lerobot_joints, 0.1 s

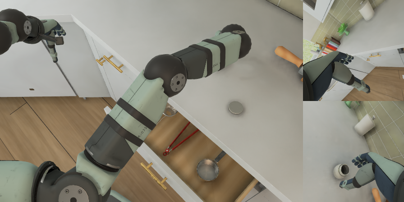R joints 119 32 -43 50 -48 -21 1, 577 -562 1020, -1 1 -100, 100 -8 -1, 64, tips 12 1 105, 18 77 105, 3 78 105, -10 78 102. L joints 151 -9 61 88 57 -25 8, 482 -76 1184, 0 0 -100, -100 0 0, 81, tips 13 10 103, 18 -89 104, 3 -89 105, -11 -90 102. Torso joints 764. Camera -26 -405 1758, 49 8 -87, 3 -100 -8
{"right_j1.pos": 119.2, "right_j2.pos": 32.2, "right_j3.pos": -43.0, "right_j4.pos": 49.9, "right_j5.pos": -48.3, "right_j6.pos": -20.7, "right_j7.pos": 0.6, "right_grip.pos": 79, "right_thumb_x.pos": 12.5, "right_thumb_y.pos": 0.9, "right_thumb_z.pos": 104.6, "right_index_x.pos": 17.7, "right_index_y.pos": 77.3, "right_index_z.pos": 105.1, "right_middle_x.pos": 3.4, "right_middle_y.pos": 77.6, "right_middle_z.pos": 105.2, "right_ring_x.pos": -10.4, "right_ring_y.pos": 78.1, "right_ring_z.pos": 102.2, "left_j1.pos": 151.4, "left_j2.pos": -9.4, "left_j3.pos": 60.8, "left_j4.pos": 87.7, "left_j5.pos": 57.4, "left_j6.pos": -25.1, "left_j7.pos": 8.2, "left_grip.pos": 100, "left_thumb_x.pos": 12.6, "left_thumb_y.pos": 10.3, "left_thumb_z.pos": 103.3, "left_index_x.pos": 17.8, "left_index_y.pos": -89.0, "left_index_z.pos": 104.3, "left_middle_x.pos": 3.4, "left_middle_y.pos": -89.5, "left_middle_z.pos": 105.3, "left_ring_x.pos": -10.6, "left_ring_y.pos": -90.1, "left_ring_z.pos": 102.1, "t1.pos": 764.0}

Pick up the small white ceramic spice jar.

{"right_j1.pos": 113.8, "right_j2.pos": 34.8, "right_j3.pos": -38.4, "right_j4.pos": 43.0, "right_j5.pos": -46.7, "right_j6.pos": -21.9, "right_j7.pos": 1.4, "right_grip.pos": 79, "right_thumb_x.pos": 12.7, "right_thumb_y.pos": 1.4, "right_thumb_z.pos": 104.5, "right_index_x.pos": 17.6, "right_index_y.pos": 77.6, "right_index_z.pos": 105.8, "right_middle_x.pos": 3.4, "right_middle_y.pos": 77.8, "right_middle_z.pos": 105.3, "right_ring_x.pos": -10.5, "right_ring_y.pos": 77.7, "right_ring_z.pos": 102.2, "left_j1.pos": 151.5, "left_j2.pos": -9.3, "left_j3.pos": 60.8, "left_j4.pos": 87.9, "left_j5.pos": 57.4, "left_j6.pos": -25.1, "left_j7.pos": 8.2, "left_grip.pos": 100, "left_thumb_x.pos": 12.6, "left_thumb_y.pos": 10.3, "left_thumb_z.pos": 103.3, "left_index_x.pos": 17.8, "left_index_y.pos": -89.0, "left_index_z.pos": 104.3, "left_middle_x.pos": 3.4, "left_middle_y.pos": -89.5, "left_middle_z.pos": 105.3, "left_ring_x.pos": -10.6, "left_ring_y.pos": -90.1, "left_ring_z.pos": 102.1, "t1.pos": 764.1}
